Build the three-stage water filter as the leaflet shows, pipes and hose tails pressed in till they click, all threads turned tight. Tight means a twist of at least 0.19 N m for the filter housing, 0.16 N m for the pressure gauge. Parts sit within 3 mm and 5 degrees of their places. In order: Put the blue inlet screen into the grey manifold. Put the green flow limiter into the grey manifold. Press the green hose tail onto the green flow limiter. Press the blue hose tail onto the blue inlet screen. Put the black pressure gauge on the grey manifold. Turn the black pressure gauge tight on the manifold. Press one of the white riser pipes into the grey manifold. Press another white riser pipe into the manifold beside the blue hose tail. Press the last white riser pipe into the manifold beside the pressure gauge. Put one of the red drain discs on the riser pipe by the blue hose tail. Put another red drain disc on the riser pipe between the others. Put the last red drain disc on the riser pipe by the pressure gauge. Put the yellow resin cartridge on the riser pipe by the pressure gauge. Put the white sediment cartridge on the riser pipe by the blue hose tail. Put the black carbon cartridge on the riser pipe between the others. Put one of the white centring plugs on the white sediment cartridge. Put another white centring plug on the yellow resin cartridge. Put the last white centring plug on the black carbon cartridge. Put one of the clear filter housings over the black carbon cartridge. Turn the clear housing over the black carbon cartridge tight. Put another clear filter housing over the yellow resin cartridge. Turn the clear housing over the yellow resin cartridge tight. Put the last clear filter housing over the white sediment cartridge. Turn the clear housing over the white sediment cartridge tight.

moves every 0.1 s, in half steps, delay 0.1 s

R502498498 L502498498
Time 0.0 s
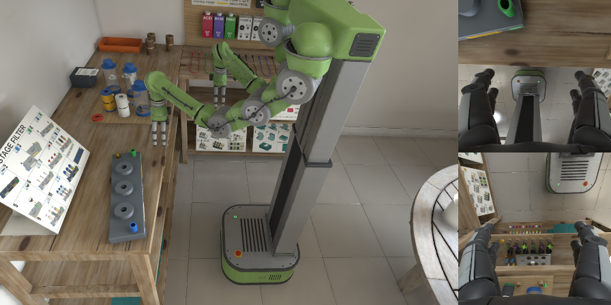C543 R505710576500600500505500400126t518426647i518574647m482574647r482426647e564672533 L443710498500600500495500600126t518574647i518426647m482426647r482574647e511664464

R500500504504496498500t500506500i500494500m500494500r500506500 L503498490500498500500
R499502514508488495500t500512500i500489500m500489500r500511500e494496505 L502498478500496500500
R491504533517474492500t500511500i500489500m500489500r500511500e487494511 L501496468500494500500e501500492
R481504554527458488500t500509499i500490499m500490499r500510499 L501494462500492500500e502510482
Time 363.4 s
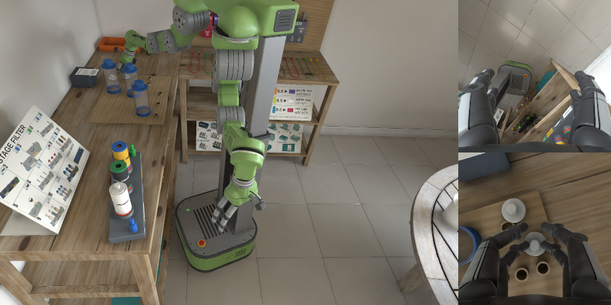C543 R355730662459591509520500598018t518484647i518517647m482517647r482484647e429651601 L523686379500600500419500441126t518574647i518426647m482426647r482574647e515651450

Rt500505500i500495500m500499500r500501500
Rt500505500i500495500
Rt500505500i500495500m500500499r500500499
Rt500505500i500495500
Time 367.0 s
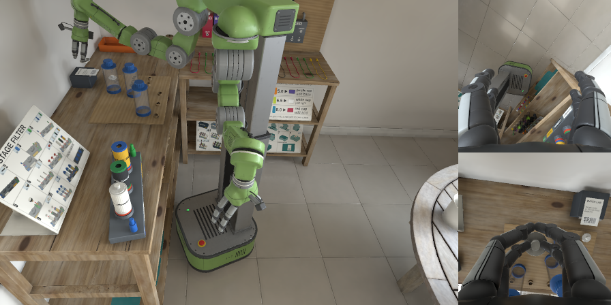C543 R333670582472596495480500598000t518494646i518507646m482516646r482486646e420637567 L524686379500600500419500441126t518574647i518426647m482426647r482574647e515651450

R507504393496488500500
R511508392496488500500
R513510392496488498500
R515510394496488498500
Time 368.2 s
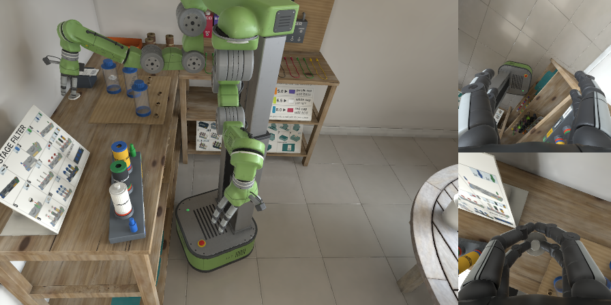C543 R348676509475595480456508590000t518494646i518507646m482516646r482486646e433646540 L524686378500600500419500441126t518574647i518426647m482426647r482574647e515651450

R557508412494488501500
R563508415496488502500
R568508418496486502500
R574506424496486502500
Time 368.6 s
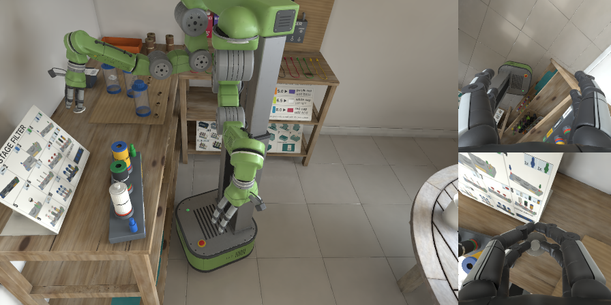C543 R360678492475594475449509586000t518494646i518507646m482516646r482486646e440649536 L524686378500600500419500441126t518574647i518426647m482426647r482574647e515651450

R579504427496486504500
R583506431499484506500e544522495
R586508435501482506500
R588508438501484506500
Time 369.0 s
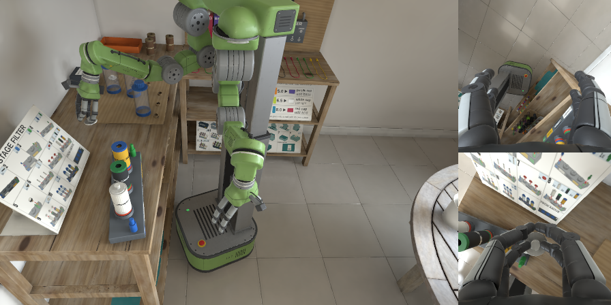C543 R380680474474592471438507578000t518494646i518507646m482516646r482486646e453654535 L524686378500600500419500441126t518574647i518426647m482426647r482574647e515651450

R588508440501484506500
R585510447501484506500
R580510453501484506500
R568512463502486504500
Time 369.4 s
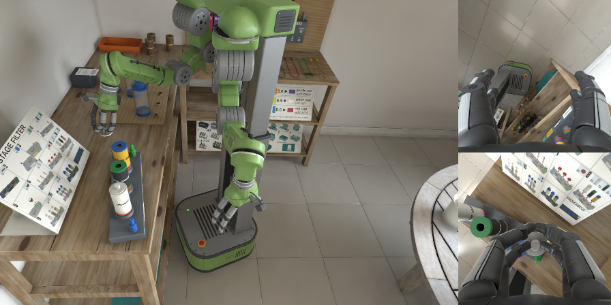C543 R399682462472591469429502570000t518494646i518507646m482516646r482486646e461656535 L524686378500600500419500441126t518574647i518426647m482426647r482574647e515651450

R553514472502490504500
R533512484500494502500
R517512494
R508510499
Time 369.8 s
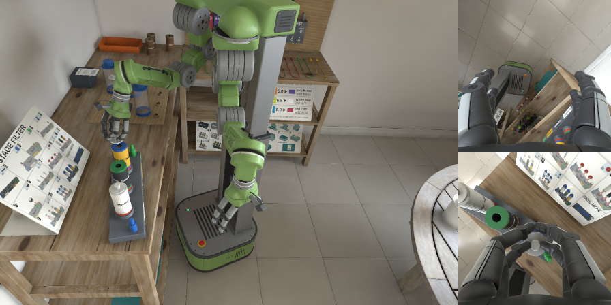C543 R406684457472591469426500567000t518494646i518507646m482516646r482486646e463657536 L524686378500600500419500441126t518574647i518426647m482426647r482574647e515651450

R502506502
R500504502
R500504502
hold
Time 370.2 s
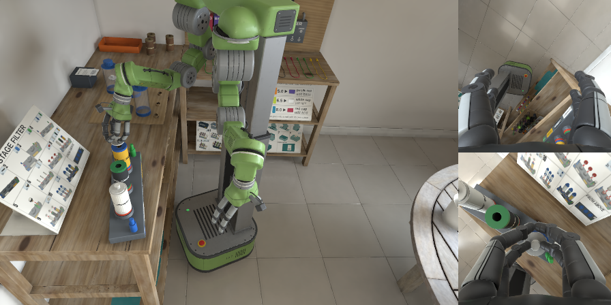C543 R407686457472591469425500567000t518494646i518507646m482516646r482486646e464658536 L524686378500600500419500441126t518574647i518426647m482426647r482574647e515651450

R500502504
hold
hold
R502500502
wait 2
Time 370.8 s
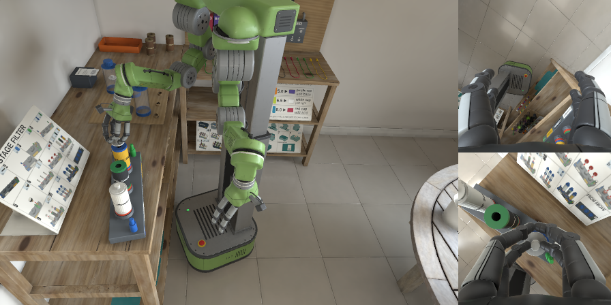C543 R407687457472591469425500567000t518494646i518507646m482516646r482486646e464658537 L524686378500600500419500441126t518574647i518426647m482426647r482574647e515651450

hold
hold
hold
R499500506
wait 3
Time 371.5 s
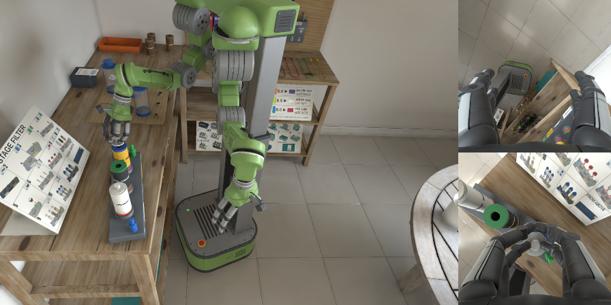C543 R407687457472591469425500567000t518494646i518507646m482516646r482486646e464658537 L524686378500600500419500441126t518574647i518426647m482426647r482574647e515651450

R501504506500500502500
R501510506
R500510504
R500508502
R500510502
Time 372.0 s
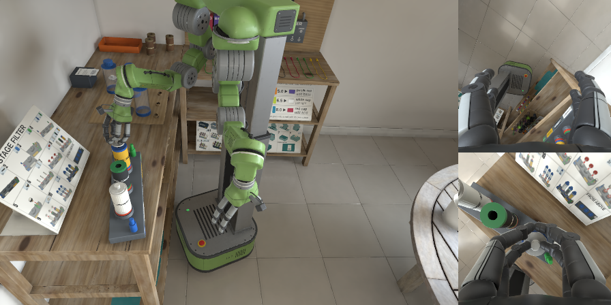C543 R407689458472591469425499567000t518494646i518507646m482516646r482486646e465659538 L524686378500600500419500441126t518574647i518426647m482426647r482574647e515651450

R500512504
R500512504
R502508502
R502502502
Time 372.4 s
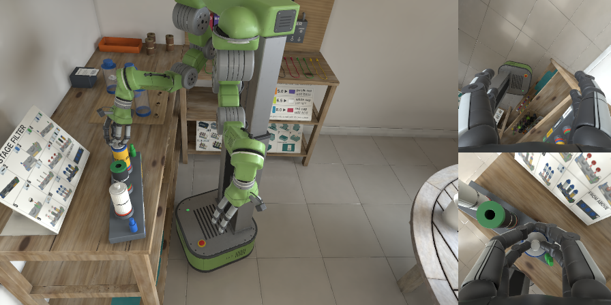C543 R406691458472591469425500567000t518494646i518507646m482516646r482486646e465660538 L524686378500600500419500441126t518574647i518426647m482426647r482574647e515651450

hold
hold
Rt500501500i500498499m500495499r500504499
Rt500495500i500504500m500499500r500500499
Rt500488500i500510500m500502500r500496500
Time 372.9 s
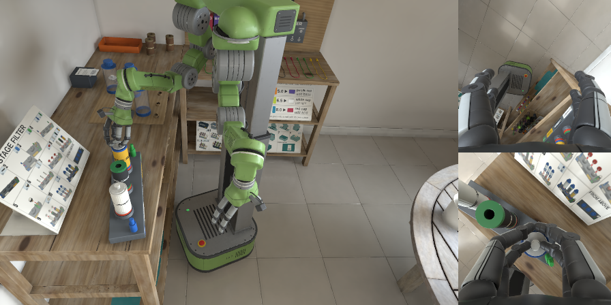C543 R407692458472591469425500567000t518494646i518507646m482516646r482486647e465660538 L524686378500600500419500441126t518574647i518426647m482426647r482574647e515651450

Rt500487500i500512501m500503500r500494500
Rm500504500
Rm500502500
Rr500499500
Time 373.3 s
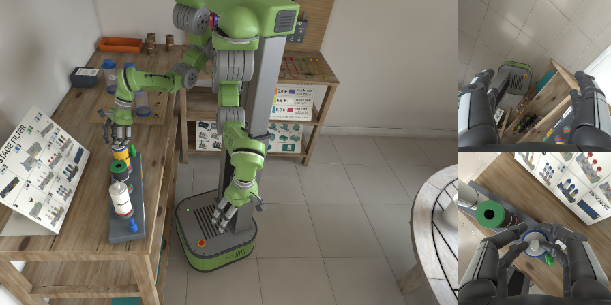C543 R407692458472591469425500567021t518481646i518518647m482519646r482481647e465660538 L524686378500600500419500441126t518574647i518426647m482426647r482574647e515651450

hold
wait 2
R500486504t500497500i500503500m500503500r500497500
R496474504e493498493
R477468514500504498500i500503500
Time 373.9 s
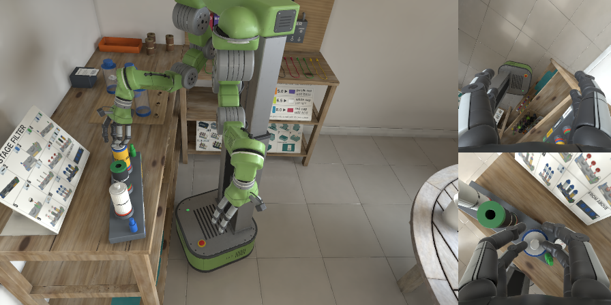C543 R406689458471591469425499567028t518478646i518521647m482522646r482478647e464660537 L524686378500600500419500441126t518574647i518426647m482426647r482574647e515651450

R457468527500510496500
R434468539501514494500
R419472551503518494500
R414472559501520494500
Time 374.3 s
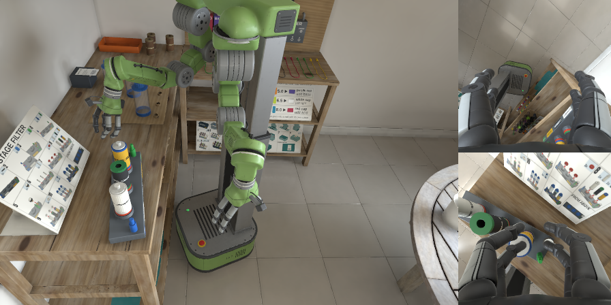C543 R395683464472592472431502572030t518477646i518523647m482523646r482477647e461657535 L524686378500600500419500441126t518574647i518426647m482426647r482574647e515651450

R414474563501520494500
R417478567503518494500
R419480571503518494500
R423484574503518494500
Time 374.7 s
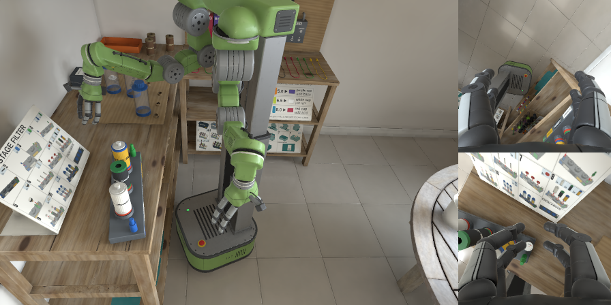C543 R376678478474594477442504581030t518477646i518523647m482523646r482477647e451651533 L524686378500600500419500441126t518574647i518426647m482426647r482574647e515651450

R428488578504516496500e454488507
R435492585504514496500
R439496589504514496500
R446500594504512498500
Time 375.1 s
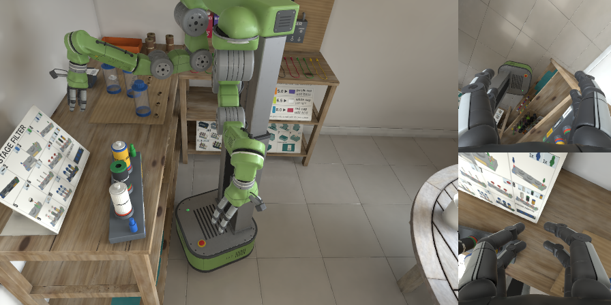C543 R360677495477596482452505588030t518477646i518523647m482523646r482477647e441647535 L524686378500600500419500441126t518574647i518426647m482426647r482574647e515651450

R452502598506510497500
R458504599506510497500
R464508600504508498500
R469512604504506498500e475506531
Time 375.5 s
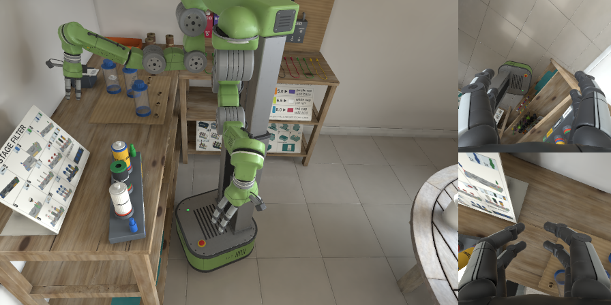C543 R348678519479597487460504591030t518477646i518523647m482523646r482477647e433644542 L524686378500600500419500441126t518574647i518426647m482426647r482574647e515651450

R473512605506506497500
R477512605504508500500
R481514605504508502500
R485516604504506502500
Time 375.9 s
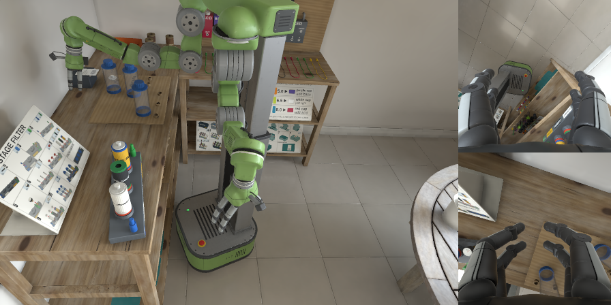C543 R342681542479597490464502593030t518477646i518523647m482523646r482477647e428645549 L523686379500600500419500441126t518574647i518426647m482426647r482574647e515651450

R487516606504506502500
R487514606502508504500
R487516606503508506500e488514539
R487514606501510506500e490516539
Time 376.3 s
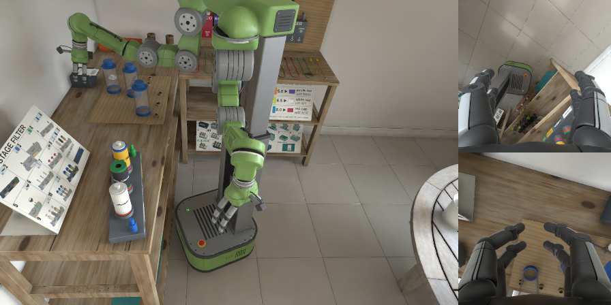C543 R339684563478597492469500595030t518477646i518523647m482523646r482477647e426646556 L524686379500600500419500441126t518574647i518426647m482426647r482574647e515651450

R487514606501512508500
R487512606501512510500
R489512606499514512500
R491510606499516514500
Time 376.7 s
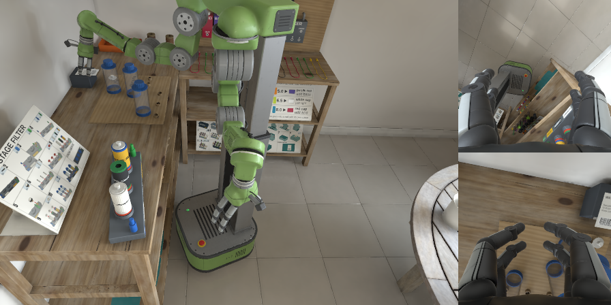C543 R335688589471596494478499598030t518477646i518523647m482523646r482477647e424648567 L523686379500600500419500441126t518574647i518426647m482426647r482574647e515651450

R491510606499516514500
R491508606498516516500
R491508606498518518500
R495506607498520518500
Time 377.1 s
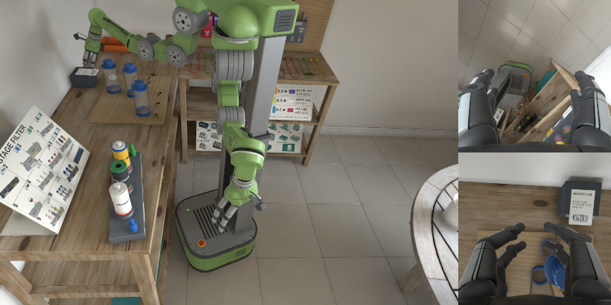C543 R332690610462592496489500599030t518477646i518523647m482523646r482477647e423648575 L523686379500600500419500441126t518574647i518426647m482426647r482574647e515651450

R497506607498520520500
R503504604498520522500
R509504604501520524500
R514508599503522524500
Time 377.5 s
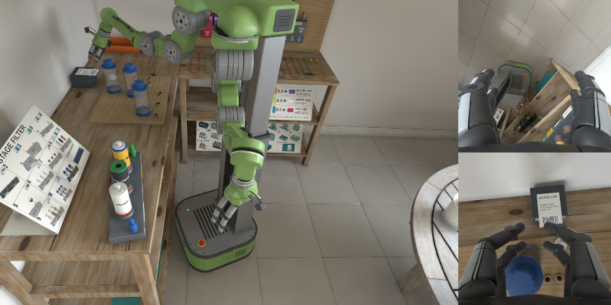C543 R332692636447585501505502600030t518477646i518523647m482523646r482477647e425648588 L523686379500600500419500441126t518574647i518426647m482426647r482574647e515651450

R522520592505522524500
R524546572506518519500
R522570552506512515500
R517584530505508512500
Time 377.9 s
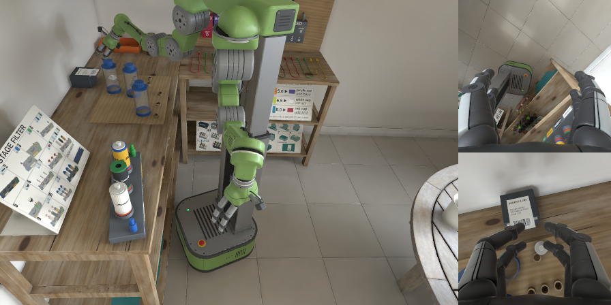C543 R335699652438577510517501599030t518477646i518523647m482523646r482477647e429651592 L524686379500600500419500441126t518574647i518426647m482426647r482574647e515651450

R512586515505506508500
R507572505
R502554500
R502538496
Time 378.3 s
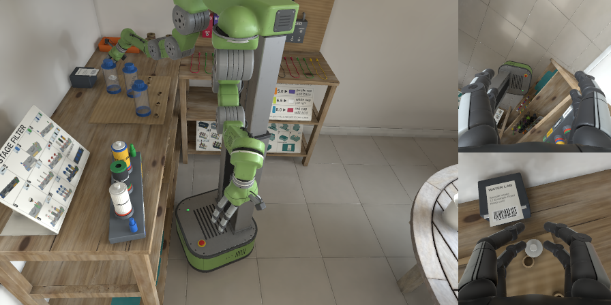C543 R337716656435575513520500598030t518477646i518523647m482523646r482477647e431656593 L523686379500600500419500441126t518574647i518426647m482426647r482574647e515651449

R502524496
R502510498
R502502498
R502500498
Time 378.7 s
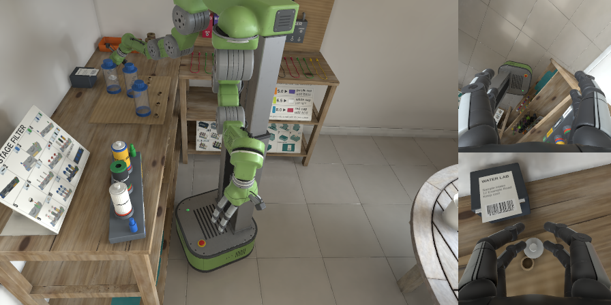C543 R337721656435574514520500598030t518477646i518523647m482523646r482477647e430656594 L523686379500600500419500441126t518574647i518426647m482426647r482574647e515651450

hold
hold
hold
R504498498
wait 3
